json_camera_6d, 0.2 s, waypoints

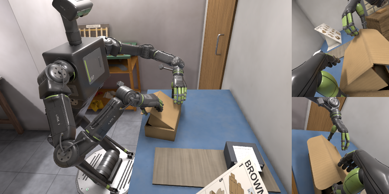R 25 64 887, 12 66 75, 83 -48 28, 46, tips 13 17 124, 21 79 126, 4 78 125, -13 77 122, -27 80 110. L 165 12 1025, -8 96 26, -3 -26 97, 96, tips 15 12 123, 21 -104 125, 3 -106 126, -12 -106 122, -28 -103 103. Base. Camera 694, -6 -84 -54
{"right": {"position": [0.025, 0.064, 0.887], "rotation": [-0.540, -0.585, 0.604, 0.832, -0.478, 0.282], "gripper": 0.046, "thumb": [0.013, 0.017, 0.124], "index": [0.021, 0.079, 0.126], "middle": [0.004, 0.078, 0.125], "ring": [-0.013, 0.077, 0.122], "little": [-0.027, 0.080, 0.110]}, "left": {"position": [0.165, 0.012, 1.025], "rotation": [-0.996, -0.071, -0.047, -0.027, -0.258, 0.966], "gripper": 0.096, "thumb": [0.015, 0.012, 0.123], "index": [0.021, -0.104, 0.125], "middle": [0.003, -0.106, 0.126], "ring": [-0.012, -0.106, 0.122], "little": [-0.028, -0.103, 0.103]}, "base": [0.000, 0.000, 0.000]}

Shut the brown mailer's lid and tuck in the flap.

{"right": {"position": [0.031, 0.055, 0.902], "rotation": [-0.476, -0.616, 0.628, 0.874, -0.414, 0.256], "gripper": 0.083, "thumb": [0.016, -0.007, 0.123], "index": [0.021, 0.094, 0.125], "middle": [0.004, 0.091, 0.126], "ring": [-0.013, 0.090, 0.121], "little": [-0.027, 0.093, 0.108]}, "left": {"position": [0.188, 0.017, 1.021], "rotation": [-0.999, -0.044, -0.006, 0.008, -0.307, 0.952], "gripper": 0.096, "thumb": [0.015, 0.013, 0.123], "index": [0.021, -0.106, 0.124], "middle": [0.004, -0.107, 0.125], "ring": [-0.012, -0.107, 0.122], "little": [-0.028, -0.104, 0.102]}, "base": [0.000, 0.000, 0.000]}
